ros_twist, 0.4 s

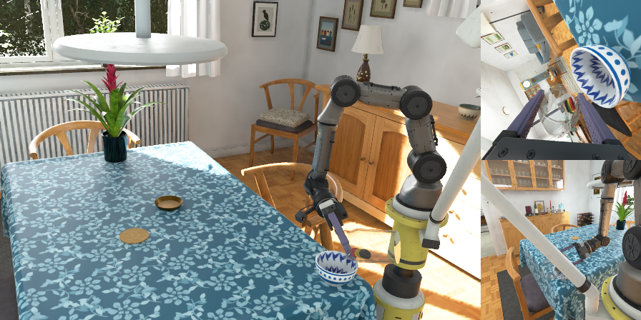R 185 241 114, -46 84 -30, -32 -47 -82, 67. Camera 221 1276 722, 23 -91 -36, -96 -26 5

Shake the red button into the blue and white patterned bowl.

twist: {linear: {x: -0.027, y: 0.007, z: -0.006}, angular: {x: 0.00, y: 0.00, z: 0.00}}
gripper: {position: 0.057}
